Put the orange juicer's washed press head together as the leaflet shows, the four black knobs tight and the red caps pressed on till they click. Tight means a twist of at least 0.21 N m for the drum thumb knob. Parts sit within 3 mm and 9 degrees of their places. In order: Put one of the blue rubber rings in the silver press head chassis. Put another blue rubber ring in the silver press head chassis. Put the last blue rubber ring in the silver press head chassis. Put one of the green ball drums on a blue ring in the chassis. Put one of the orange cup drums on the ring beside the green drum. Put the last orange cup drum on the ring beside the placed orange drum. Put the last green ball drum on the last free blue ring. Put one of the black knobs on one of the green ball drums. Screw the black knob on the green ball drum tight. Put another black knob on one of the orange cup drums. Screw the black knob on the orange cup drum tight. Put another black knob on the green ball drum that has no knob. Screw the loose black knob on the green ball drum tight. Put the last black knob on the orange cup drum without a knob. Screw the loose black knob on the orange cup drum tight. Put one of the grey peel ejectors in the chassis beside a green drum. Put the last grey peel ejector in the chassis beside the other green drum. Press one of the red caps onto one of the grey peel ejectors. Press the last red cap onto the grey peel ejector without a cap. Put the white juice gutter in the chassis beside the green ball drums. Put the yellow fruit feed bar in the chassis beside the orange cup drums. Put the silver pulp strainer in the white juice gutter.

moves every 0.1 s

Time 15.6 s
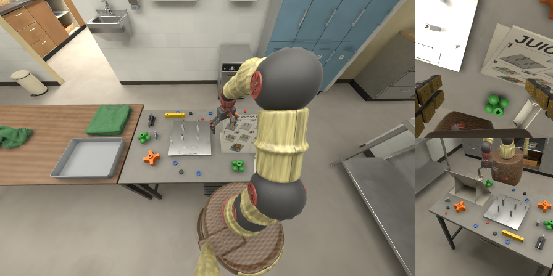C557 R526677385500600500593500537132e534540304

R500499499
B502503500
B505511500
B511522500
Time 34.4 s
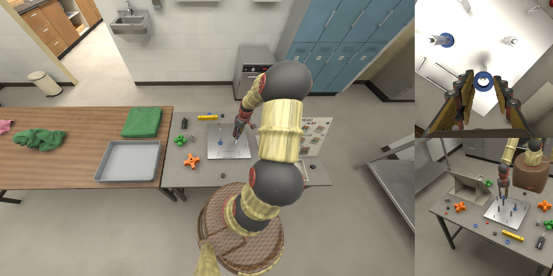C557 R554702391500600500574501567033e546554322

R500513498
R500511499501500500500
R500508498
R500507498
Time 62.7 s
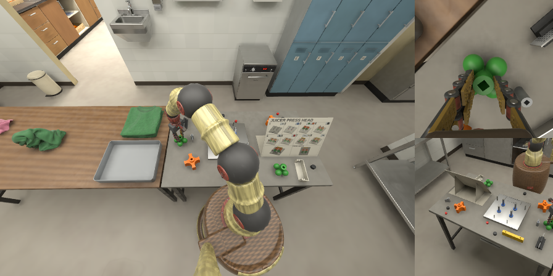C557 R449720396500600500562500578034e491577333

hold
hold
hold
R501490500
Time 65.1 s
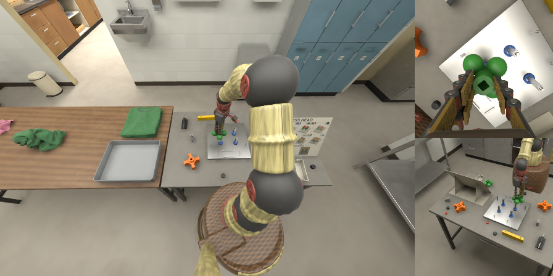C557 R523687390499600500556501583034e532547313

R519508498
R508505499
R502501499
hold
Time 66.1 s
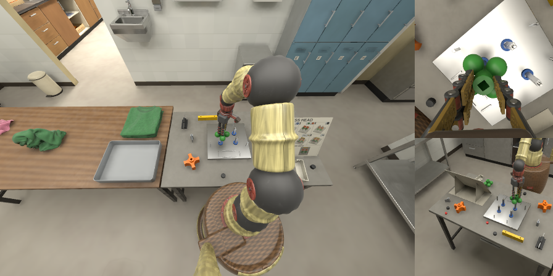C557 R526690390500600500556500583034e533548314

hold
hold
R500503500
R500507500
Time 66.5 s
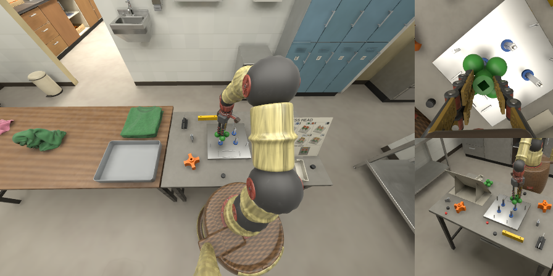C557 R526690390500600500556500583034e533548315

R500510499
R500509499
R500508499
R500506499
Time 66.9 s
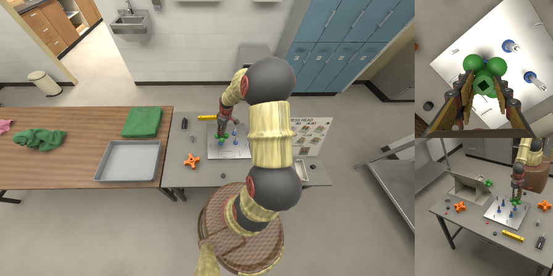C557 R526695390500600500556500583034e533550317

R500504499
R500503499
hold
hold
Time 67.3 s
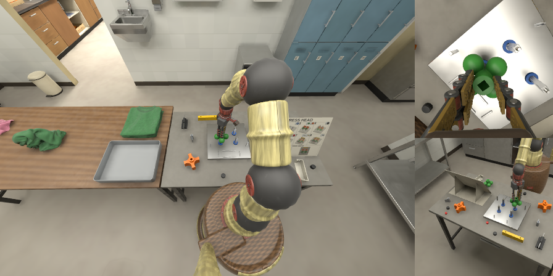C557 R526697390500600500556500583034e533551318

hold
R500498499
hold
R501503499
R501510499
R501519499
R501524499
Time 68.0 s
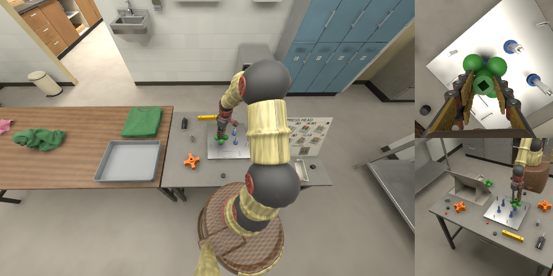C557 R526701390499600500556501583034e533553321

R501524499
R501519499
R501514499500500499514
R501509499500500499512
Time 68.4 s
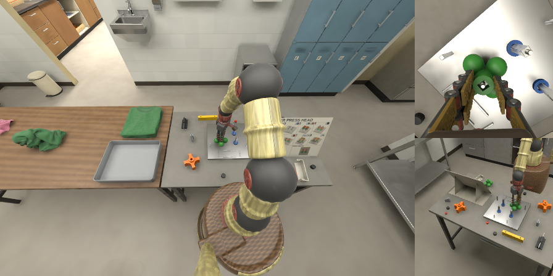C557 R526710390500600500556501583034e532558326

R501505499
hold
hold
hold
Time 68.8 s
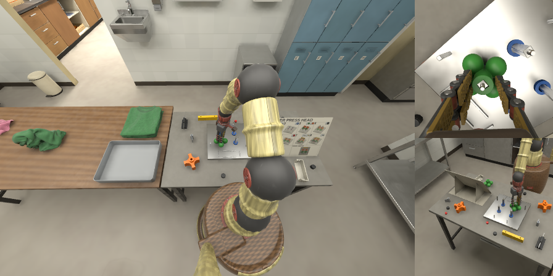C557 R526712390500600499556500583045e532559327

hold
hold
hold
R500491499
R501483499500500501506
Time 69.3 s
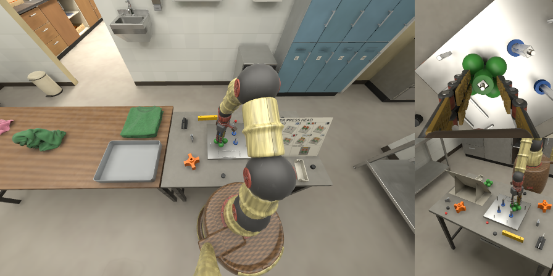C557 R526711390500600499556500583046e532558326

R501475499
R500474497500500500500
R493477495
R485485489
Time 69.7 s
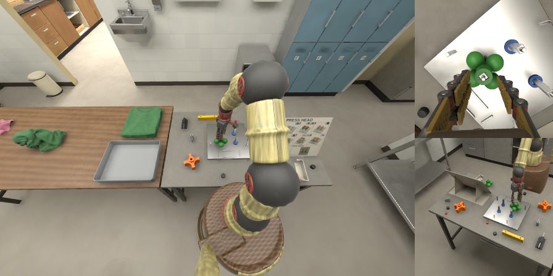C557 R526703390500600500556500583048e532553321

R474491481
R465494473
R459496468
R456497466
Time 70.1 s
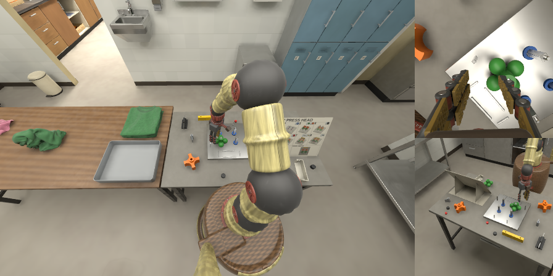C557 R514700382500600500556500583052e527550314

R455498466
R456498467
R456499466
R457499467
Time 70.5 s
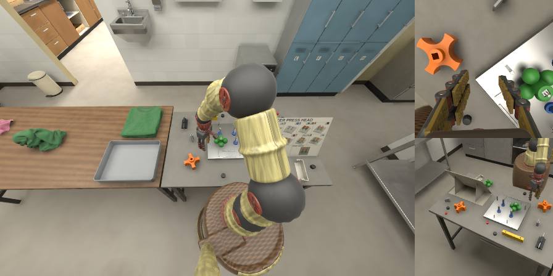C557 R494699367501600500556499583052e520548307

R457502467
R459506469
R466514473
R474521479
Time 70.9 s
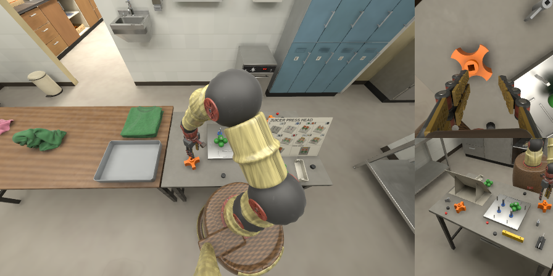C557 R477702355501600501556499583052e512548304

R486522488
R494517495
R500509498
R501502499
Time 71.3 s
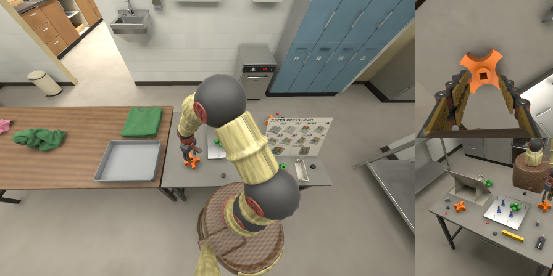C557 R474709352501600500556500583052e507552306

hold
hold
hold
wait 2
R502498500
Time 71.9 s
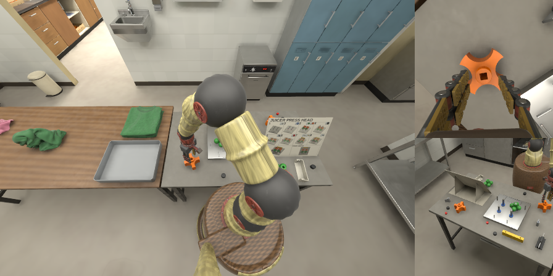C557 R473710352500600500556500583052e507552306

hold
hold
hold
R501505500
R501511500
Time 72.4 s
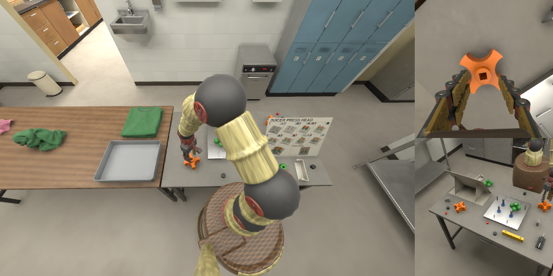C557 R473710352500600500556500583052e507553307

R502517499
R501517500500500500471
R501515499
R501510500
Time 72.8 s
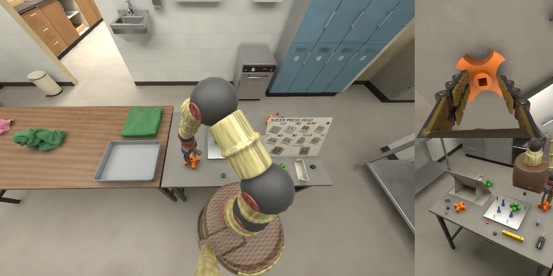C557 R473718352500600499556500583052e504557311

R502505499
hold
hold
hold
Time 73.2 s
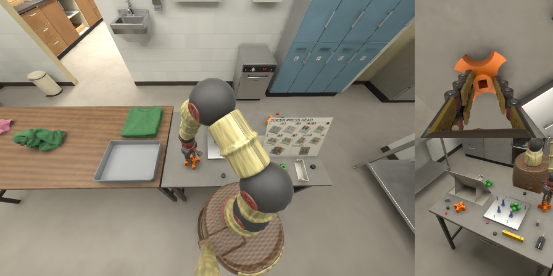C557 R474719352500600500556500583032e503558312

hold
hold
hold
R501490499
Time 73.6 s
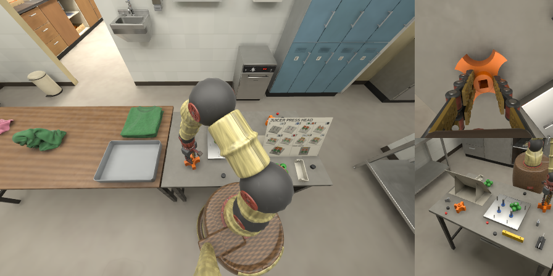C557 R474719352500600499556500583032e503558312

R501480499501502500500
R501465500501507500500
R501455500500512500500
R502446503499515500500
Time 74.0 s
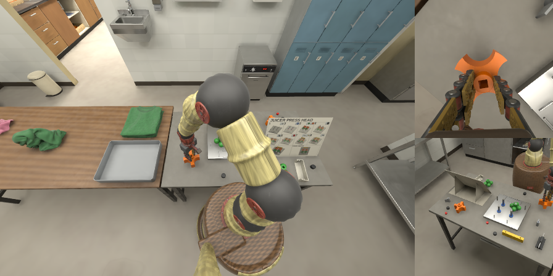C557 R474705352500600500565500576032e508551305

R506445506499516500500
R514450516500517500500
R523459525500517500500
R531473535500517500500
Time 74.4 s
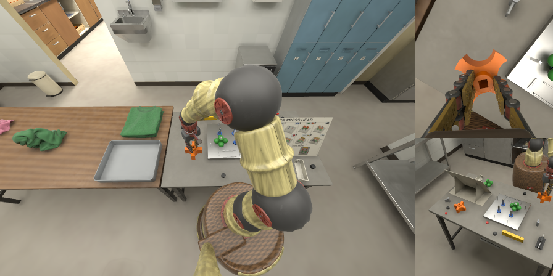C557 R480687360500600500581500559032e518543298

R536486541500517500500
R539495544500517499500
R539498544500518499500
R539498544501518499500
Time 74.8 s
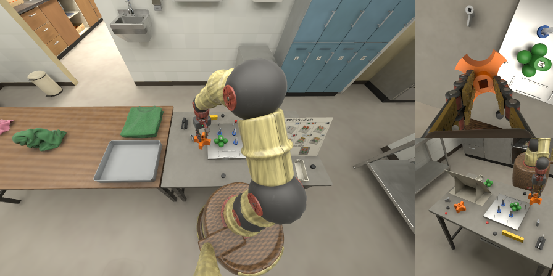C557 R493685374500600499591501541032e522544304

R539498543501517499500
R540498543501517499500
R540499543501517500500
R540499544501517500500
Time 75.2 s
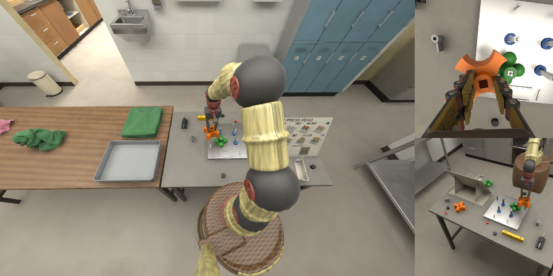C557 R510685394499600499599501515032e527548314

R539499544501517499500
R536502540501516499500
R531504534501514499500
R522507524501510500500
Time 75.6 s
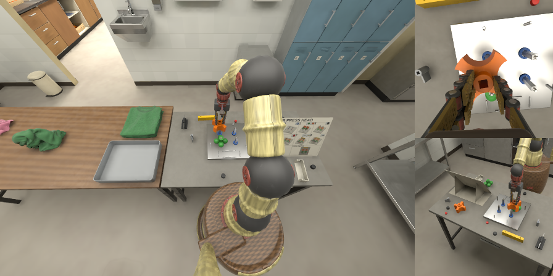C557 R523687409500600499600500494032e531553324

R513507514501507500500
R505505505
hold
hold
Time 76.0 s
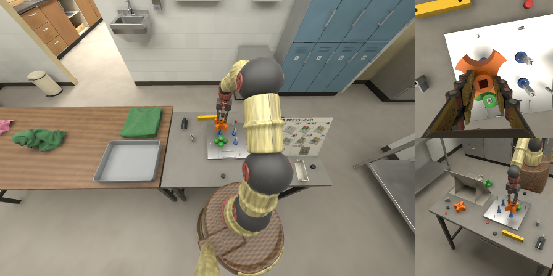C557 R525689411500600500599500490032e533555328

hold
hold
hold
hold
R499498498
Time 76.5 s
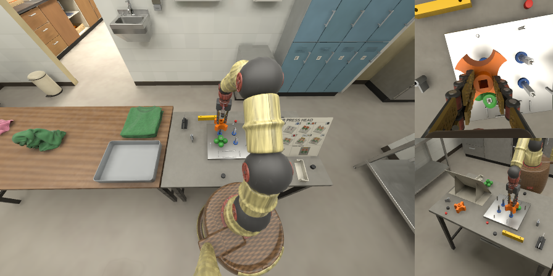C557 R525689411500600500599500490032e533555328

hold
hold
hold
R500502499
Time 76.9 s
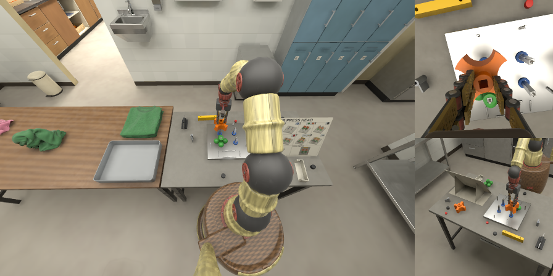C557 R525689411500600500599500490032e533555328

R501507499
R501510499
R501509499
R500507499
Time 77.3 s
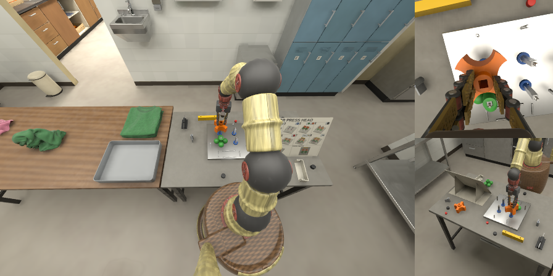C557 R525694411500600500599500490032e533557330

R500505498
R500503499
R500503499
hold
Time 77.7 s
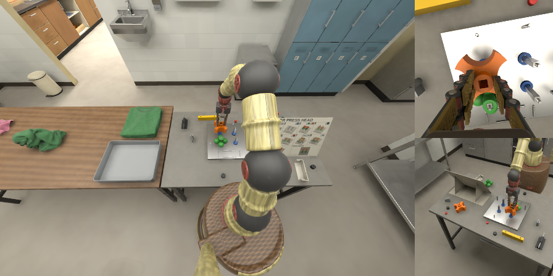C557 R525696411500600500599500490032e532558331

hold
hold
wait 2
R500506499
R500515499
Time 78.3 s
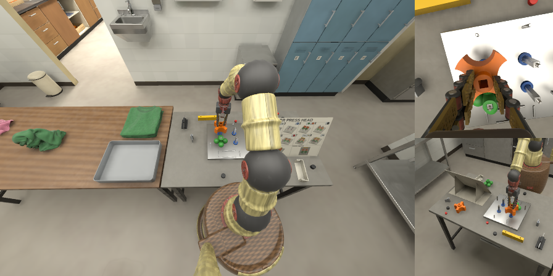C557 R525696411500600500599500490032e532559332

R500523499
R500524499
R500521499
R500517499500500500515
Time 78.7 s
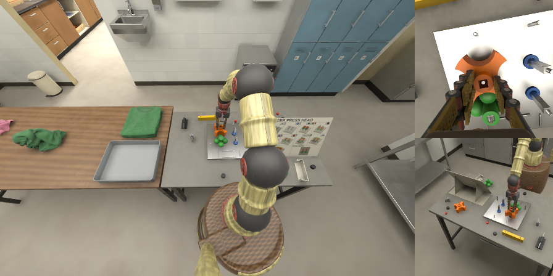C557 R525707411500600500599500490032e532564336

R501511499500500500512
R501507499
R500502499
hold
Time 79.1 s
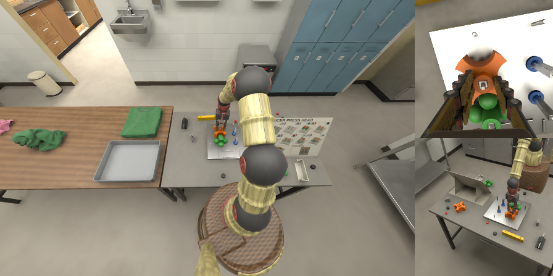C557 R526711411500600500599500490038e532566338

hold
hold
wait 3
R500490498
R500482499500500500508
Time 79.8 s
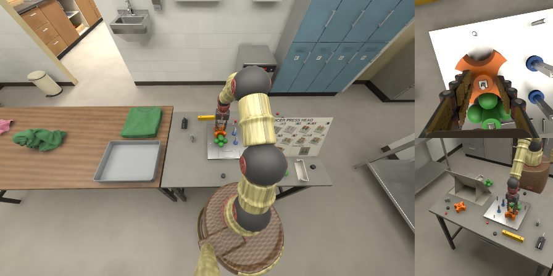C557 R525711411500600499599500490044e532566337

R501474499
R503475499
R512479502
R523485507
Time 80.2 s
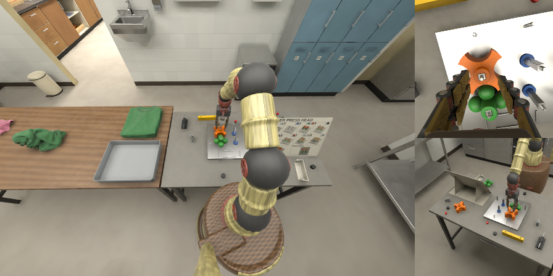C557 R526702411500600500599500490050e533561334

R538492511
R549496514
R556498514
R557497515
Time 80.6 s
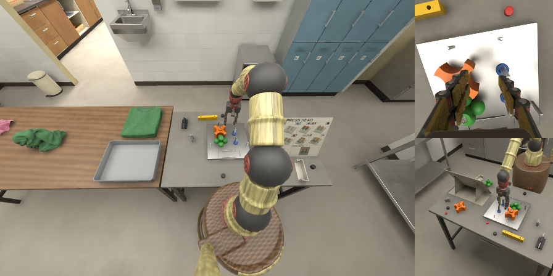C557 R545700417499600499599501490052e542563336

R556498515
R555498515
R555499515
R555498515
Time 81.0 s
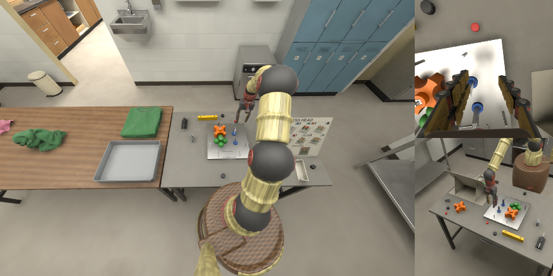C557 R568700423499600499599501490052e553567340

R555498515
R555498514
R555498515
R555498515
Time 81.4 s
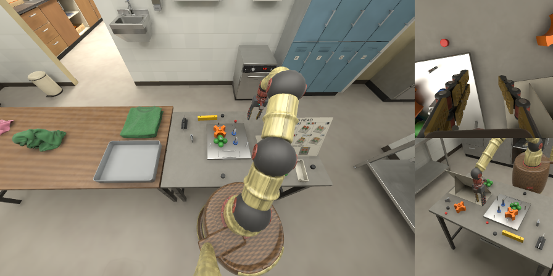C557 R590700429499600499599501490052e563574345

R555498515
R555498515501500499500
R555498515
R555498515
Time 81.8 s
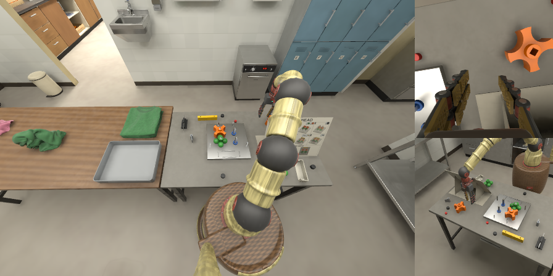C557 R612699436499600499599501490052e575584349

R555501514
R553504513
R545513511
R535521509
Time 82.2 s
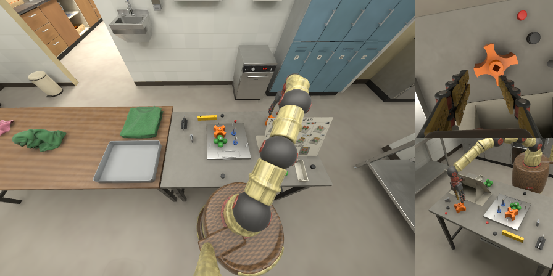C557 R634702441499600499599501490052e586600353

R520523505
R508517502
R500507500
hold
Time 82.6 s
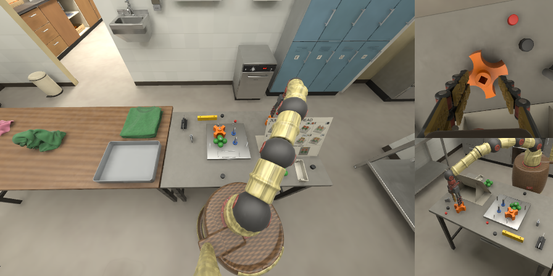C557 R639710443499600499599501490052e589609355

R498498498501500499500
hold
R499499498
hold
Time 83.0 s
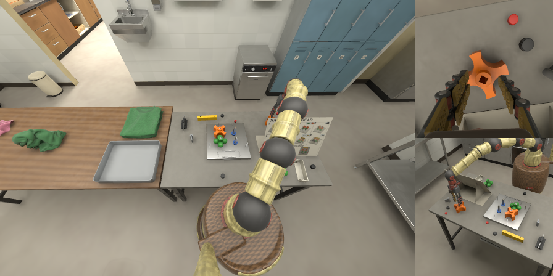C557 R639710443500600500599500490052e589609355

R499501497
R499506494
R499512493
R499516494
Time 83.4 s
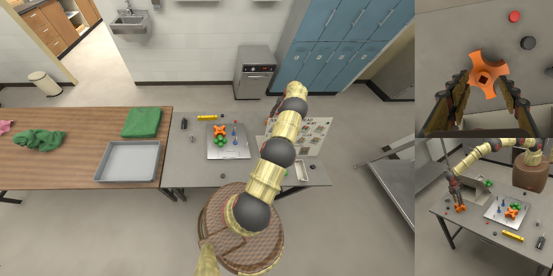C557 R639713442500600500599500490052e589609355

R499516496500500500471
R499514497
R500508499
hold
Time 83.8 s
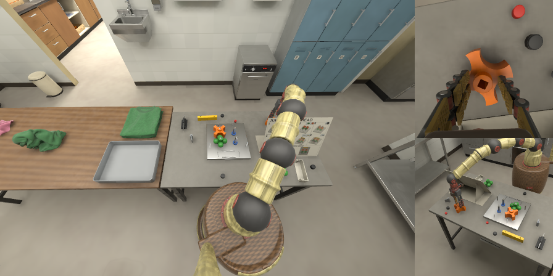C557 R639720441500600499599500490047e590612356

hold
hold
hold
R499497498
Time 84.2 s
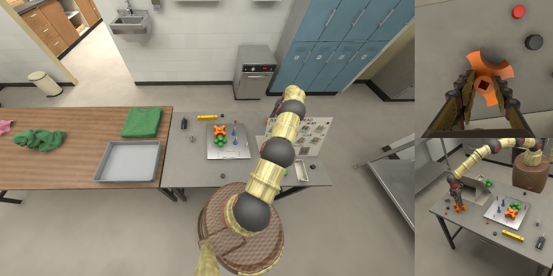C557 R639720441500600500599500490032e590613356

hold
hold
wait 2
R499496497
hold
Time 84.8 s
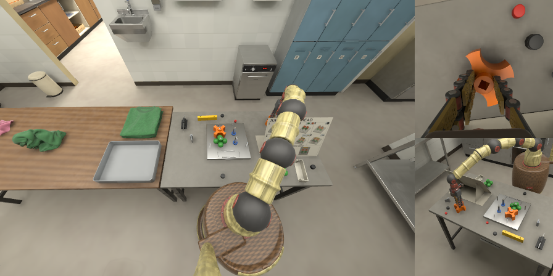C557 R639720441500600500599500490032e590612355

R499496498
hold
hold
R499489498
